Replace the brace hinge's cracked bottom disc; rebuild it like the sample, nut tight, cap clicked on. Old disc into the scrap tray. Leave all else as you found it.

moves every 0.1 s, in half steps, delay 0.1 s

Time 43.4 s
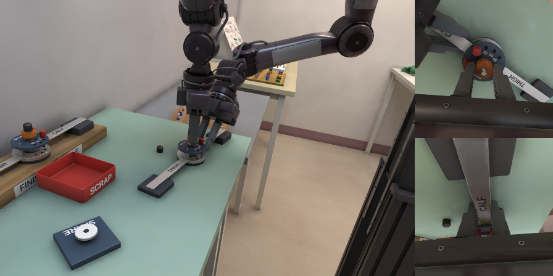C525 R506592428472581449587500451018e600516467 L500581417500600499511499401026e488458367

L502498500500470500500
L502498500502444500500
L502498500502416500500
L502498500500398500500
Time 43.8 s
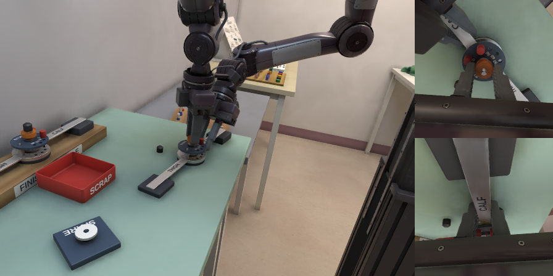C525 R506592428472581449587500451018e600516467 L500581417500600499557499418026e488462363

L502498500500392500500
L502498500502392500500
L500498500502392502500
L500498500500392502500
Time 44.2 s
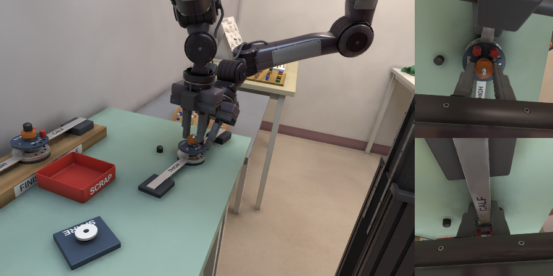C525 R506592428472581449587500451018e600516467 L500581417500600499597500476026e489470357

L500498500500390502500
L500498500500390502500
L500498500500392502500
L500498498502392502500
